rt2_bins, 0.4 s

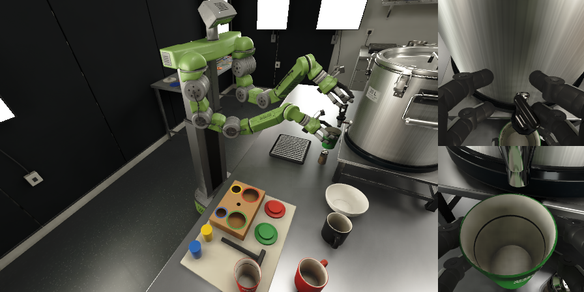R 664 149 137, 76 41 -50, 47 -88 0, 69, tips 18 -45 147, 18 40 147, -18 38 146, -18 -41 147. L 680 176 320, 81 15 -57, 19 -98 0, 33, tips 18 25 146, 18 -25 147, -18 -25 147, -18 30 148. Base. Camera 823 -826 751, -56 56 -60, 75 66 -8

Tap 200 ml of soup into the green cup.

0 128 128 128 128 128 128 144 128 128 128 128 128 128 128 128 128 128 128 128 126 130 128 128 128 128 187 128 128 128 128 128 128 128 128 128 128 126 128 128 128 128
